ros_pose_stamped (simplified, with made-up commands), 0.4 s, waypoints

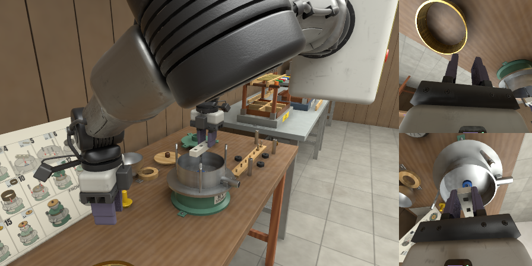R 336 104 192, 0 0 -100, -100 -4 0, 25. L 305 522 190, -1 0 -100, 53 -85 0, 30. Base. Camera -71 789 505, 50 -79 -34, -84 -54 1
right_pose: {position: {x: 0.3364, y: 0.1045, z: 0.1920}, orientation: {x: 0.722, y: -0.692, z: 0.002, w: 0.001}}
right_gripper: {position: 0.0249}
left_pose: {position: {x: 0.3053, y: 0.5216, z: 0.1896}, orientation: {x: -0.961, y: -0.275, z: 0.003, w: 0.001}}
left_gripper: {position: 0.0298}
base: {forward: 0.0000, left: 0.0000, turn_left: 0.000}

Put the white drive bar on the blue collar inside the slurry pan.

right_pose: {position: {x: 0.3369, y: 0.1043, z: 0.1856}, orientation: {x: 0.722, y: -0.692, z: 0.002, w: 0.001}}
right_gripper: {position: 0.0006}
left_pose: {position: {x: 0.3054, y: 0.5215, z: 0.1896}, orientation: {x: -0.961, y: -0.276, z: 0.003, w: 0.000}}
base: {forward: -0.0001, left: 0.0001, turn_left: 0.000}
